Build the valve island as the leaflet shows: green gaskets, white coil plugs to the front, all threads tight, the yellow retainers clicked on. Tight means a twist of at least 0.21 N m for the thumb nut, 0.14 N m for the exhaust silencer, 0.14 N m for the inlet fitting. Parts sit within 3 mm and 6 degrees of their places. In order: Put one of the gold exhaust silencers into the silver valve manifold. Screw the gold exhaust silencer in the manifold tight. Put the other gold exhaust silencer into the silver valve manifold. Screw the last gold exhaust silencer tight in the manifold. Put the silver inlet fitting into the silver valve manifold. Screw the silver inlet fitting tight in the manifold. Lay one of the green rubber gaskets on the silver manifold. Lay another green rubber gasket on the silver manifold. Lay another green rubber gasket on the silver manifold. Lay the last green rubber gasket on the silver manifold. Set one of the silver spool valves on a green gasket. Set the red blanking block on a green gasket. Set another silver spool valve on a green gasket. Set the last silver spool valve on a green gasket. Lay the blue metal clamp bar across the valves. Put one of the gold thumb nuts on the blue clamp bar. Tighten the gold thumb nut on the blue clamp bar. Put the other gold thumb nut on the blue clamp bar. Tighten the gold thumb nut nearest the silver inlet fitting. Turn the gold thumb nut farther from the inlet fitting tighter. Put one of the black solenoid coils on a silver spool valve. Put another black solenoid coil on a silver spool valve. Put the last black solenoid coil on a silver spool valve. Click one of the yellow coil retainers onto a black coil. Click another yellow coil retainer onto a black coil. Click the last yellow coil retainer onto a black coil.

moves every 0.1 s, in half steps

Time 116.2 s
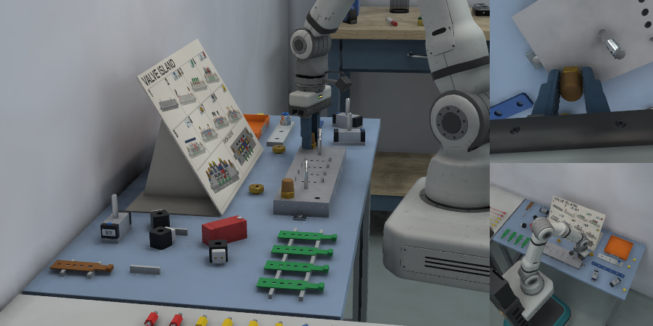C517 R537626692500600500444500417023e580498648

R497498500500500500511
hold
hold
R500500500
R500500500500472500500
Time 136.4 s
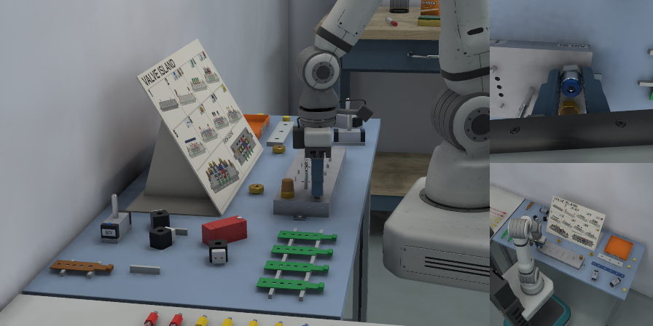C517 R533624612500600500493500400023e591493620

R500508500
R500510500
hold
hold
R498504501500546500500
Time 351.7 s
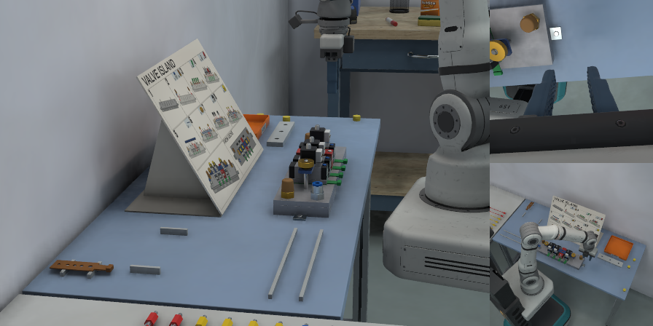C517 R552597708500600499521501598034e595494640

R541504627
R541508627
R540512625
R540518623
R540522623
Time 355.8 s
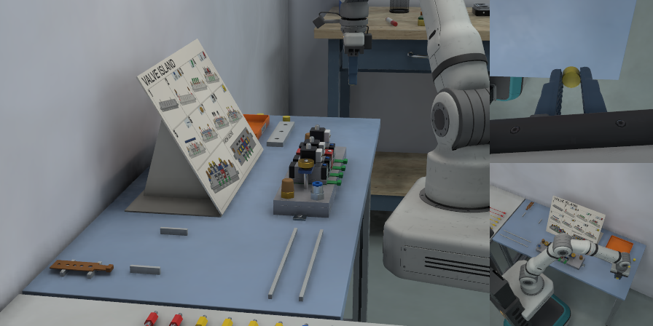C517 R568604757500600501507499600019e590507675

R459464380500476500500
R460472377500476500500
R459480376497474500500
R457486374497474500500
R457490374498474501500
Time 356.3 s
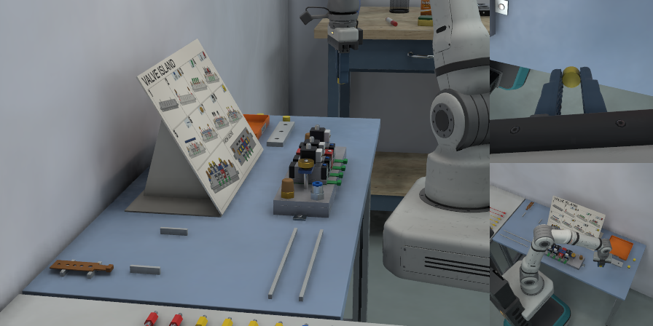C517 R557597726500600501485499599019e592496651

R459492373498474501500
R459496376498474501500
R459498376497474500500
R457500374497474500500
R458500379498476501500
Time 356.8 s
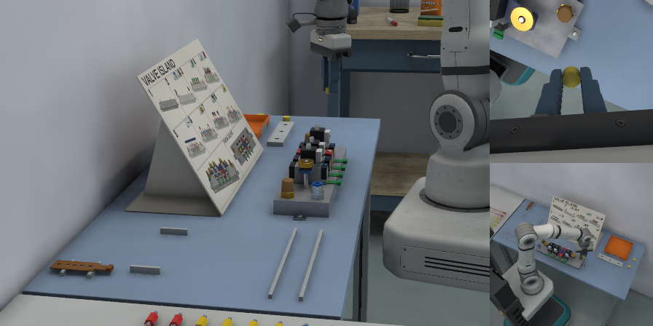C517 R547596694500600500463500593019e598492631

R460502385498476501500
R465506398498478501500
R470514415498482501500
R478524441498488501500
R488530464
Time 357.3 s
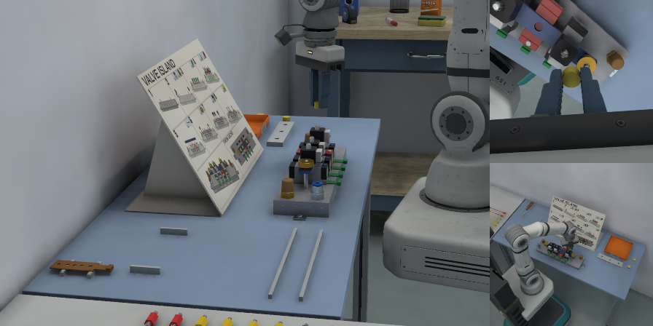C517 R539598671500600501448499585019e604492624

R494524485499498498500
hold
hold
hold
R500508500
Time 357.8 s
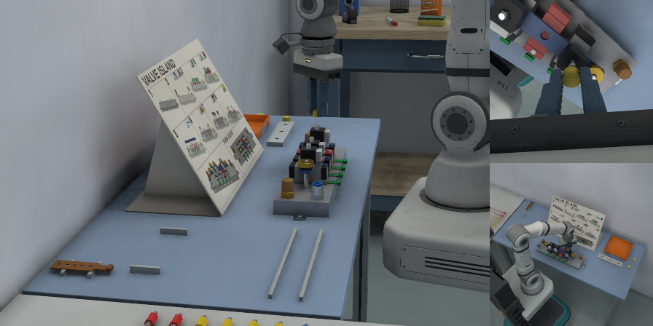C517 R539601669500600500447500585019e602492625

R500516500500500503500
R500518500
R500516500
R500512500
R500510500
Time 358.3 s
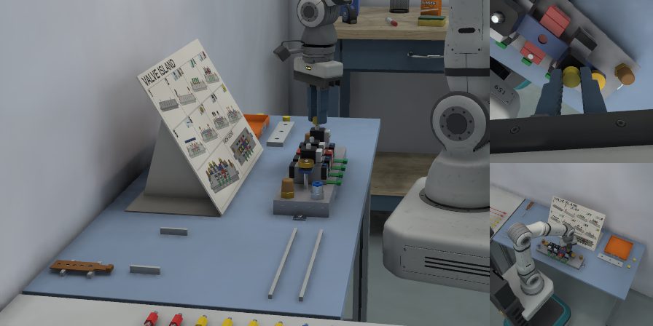C517 R539605669499600500447500585019e600492626

R500508500
R500510500
R500512500
R500510500
R500510500
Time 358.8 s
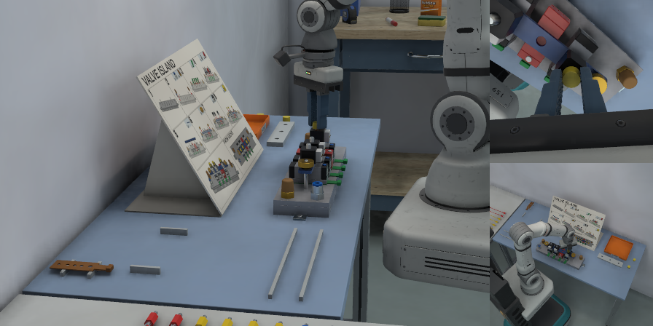C517 R539608669499600500447500585019e599492627

R500510500
R502514499
R502518499
R500518500
hold
R500510500
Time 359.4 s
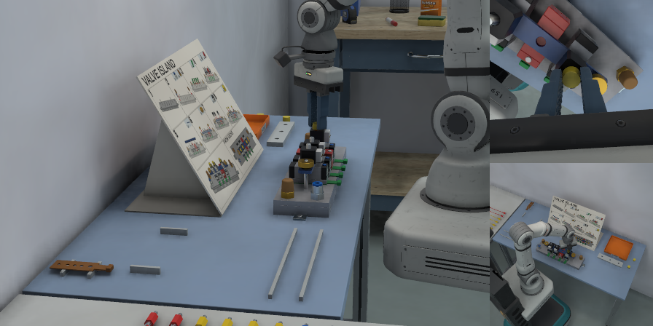C517 R539608669499600500447499585019e598492627

R500502500
R500498500
R500494500
hold
hold
R500494500500500500510
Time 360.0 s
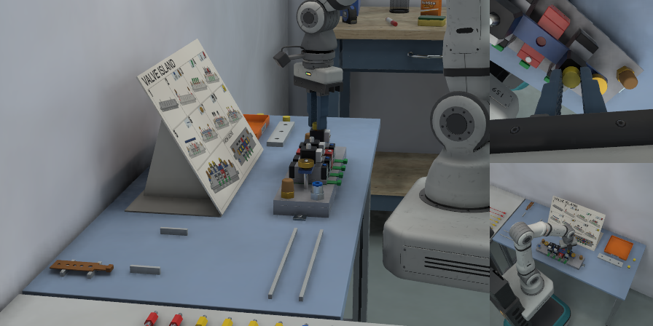C517 R539608669500600500447500585019e599492627

hold
hold
hold
R501496502500500500505
R500470507
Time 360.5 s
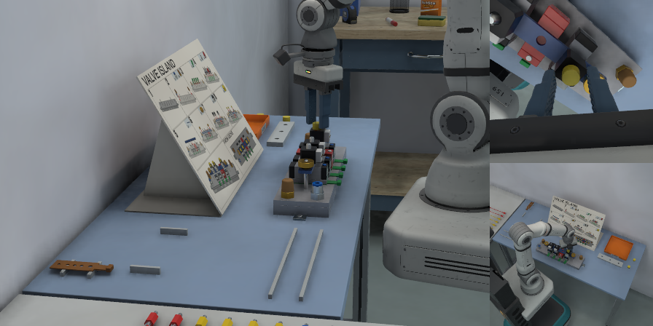C517 R539607669500600500447500585034e599492627

R499444518
R494442555
R490460596
R487482625
R487492632
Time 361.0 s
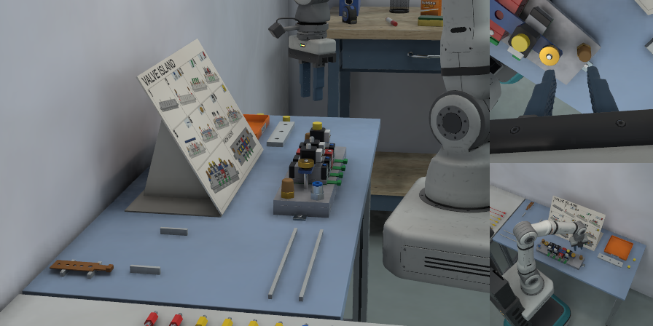C517 R537596689499600499447500585034e596492631

R487498635502498499500
R486502636
R486504636
R487506635
R487508635
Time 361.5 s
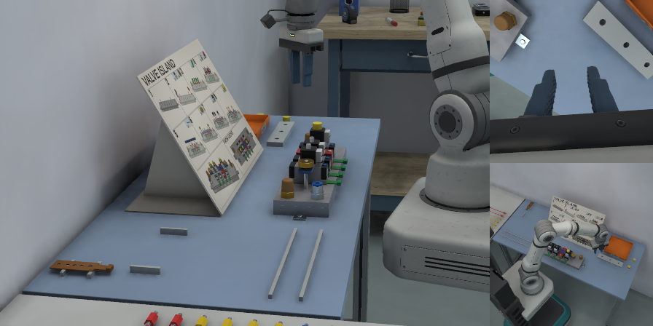C517 R533597723500600500446500584034e583499652

R487514635
R486518636
R486526634501498502500
R485534632
R487544628
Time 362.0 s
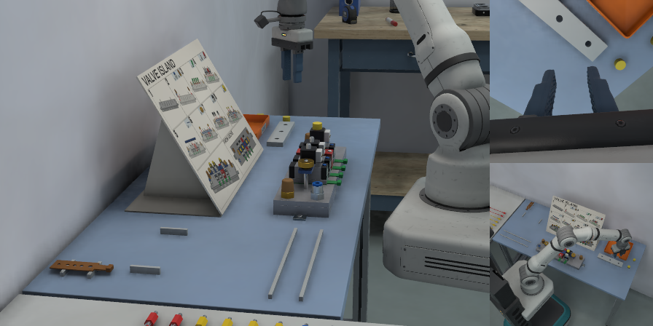C517 R530602757499600499445500584034e574514677

R488558620
R489570604
R490578580
R491580554
R495572529
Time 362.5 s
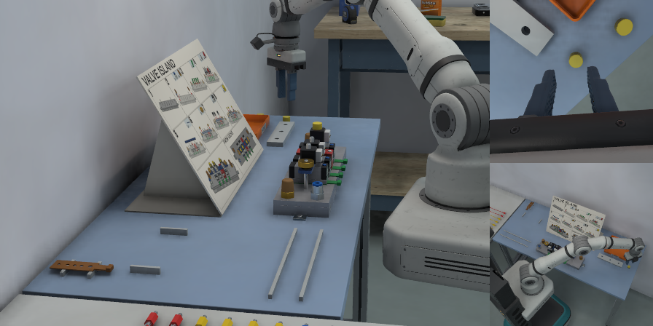C517 R528620778500600499445500584034e568536697

R498558514
R500532503
R500512500
hold
hold
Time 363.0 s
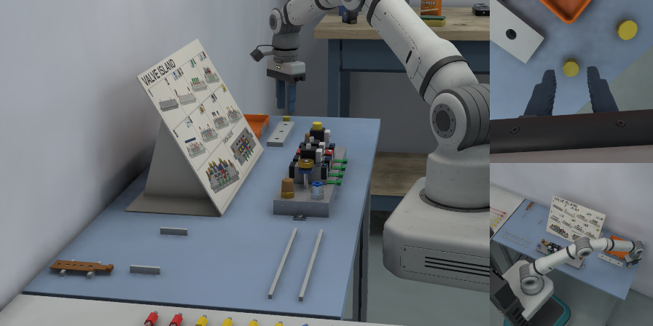C517 R528626779499600500445500584034e567539699

R500512500
R500522500
R500528500499500498500
R500522500
R500518500
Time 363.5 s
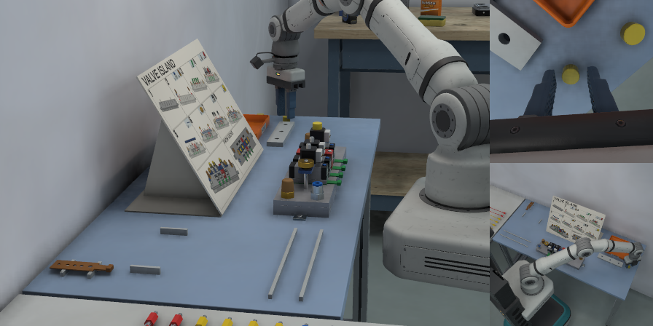C517 R528631779500600500445500584034e566542701

R502514499
R502510499
R500506500500500500466
R500502500
hold
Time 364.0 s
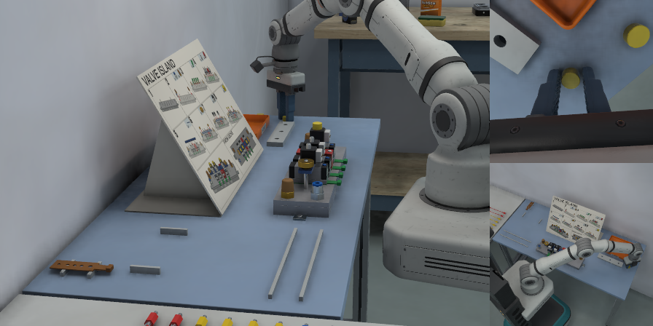C517 R528633779500600500445500584020e566543701

hold
hold
hold
R500496500
R500474500
R500448497
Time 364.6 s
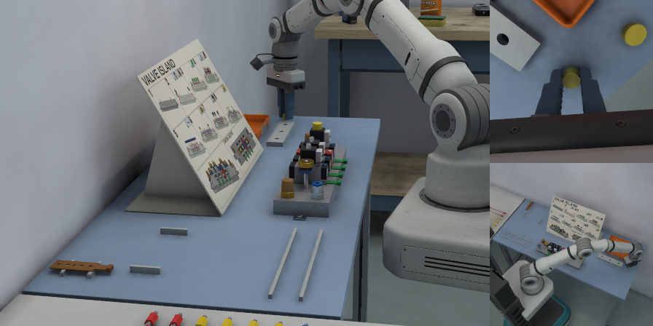C517 R528630779500600500445500584018e566542701

R500420487500498500500
R501406472500494500500
R504402442500490500500
R505406414500486500500
R505420391500482500500
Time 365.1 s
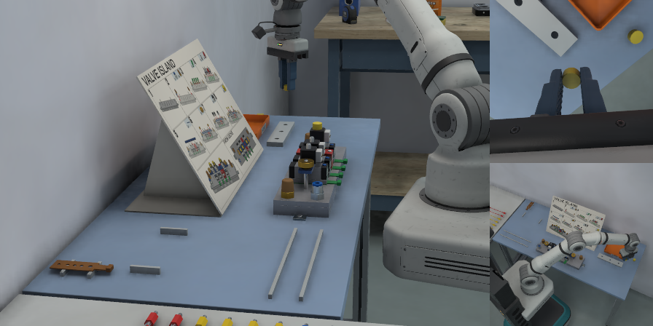C517 R528607766500600501439499579018e570525689

R504438379499478498500
R506456372499478498500
R505466368499478498500
R506474365498476501500
R506480365498476501500
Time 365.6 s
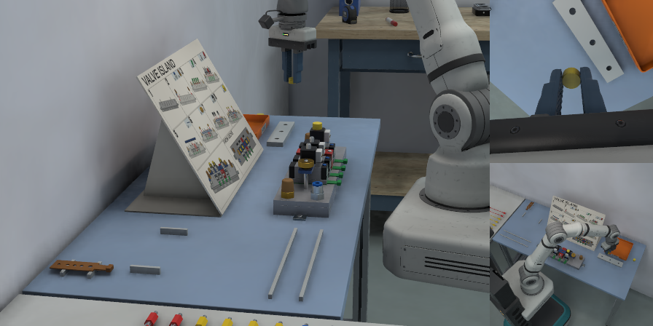C517 R530598733500600501424499566018e577505664

R504486364497476500500
R506490362499476498500
R504494364499476498500
R506496362497476500500
R506500362497476500500
